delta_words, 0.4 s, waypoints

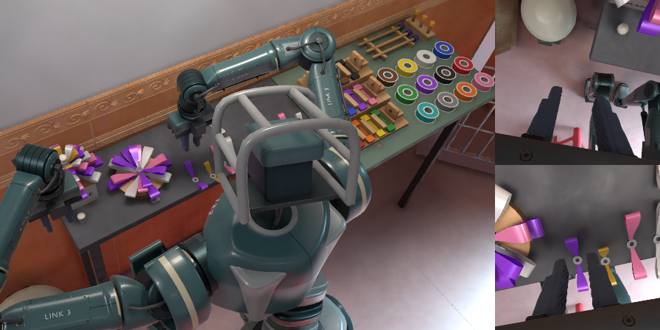R -34 1056 865, 1 100 0, 82 -1 57, 22. L -299 994 575, 0 100 1, 82 0 57, 35. Base. Camera 1943, 9 79 60, 99 -11 0

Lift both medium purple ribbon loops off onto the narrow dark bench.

R left 132 up 6 near 47 ccw 19 L right 0 tipaway 0 B500500500
